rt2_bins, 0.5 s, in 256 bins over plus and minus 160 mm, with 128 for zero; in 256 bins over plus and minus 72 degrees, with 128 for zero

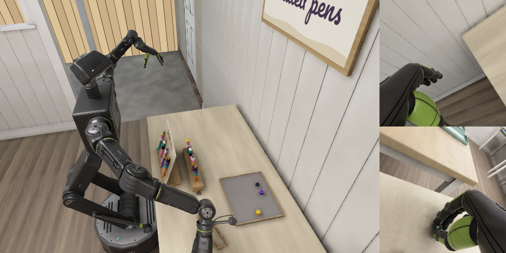R 416 -716 15, 0 0 -100, -35 -94 0, 4, tips 15 36 125, 24 55 126, 6 55 125, -10 40 65, -21 39 59. L 339 430 348, 0 0 -100, -99 -10 0, 96, tips 15 12 123, 21 -106 124, 4 -106 125, -13 -107 122, -28 -104 102. Base. Camera 311 -1145 1035, 12 78 -62, 98 -19 -5

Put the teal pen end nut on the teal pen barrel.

0 129 134 162 128 128 131 255 128 128 128 128 127 128 128 127 128 128 128 125 128 129 125 128 128 128 128 128 128 0 128 128 128 128 128 128 128 128 128 128 128 128 128 128 128 128 128 128
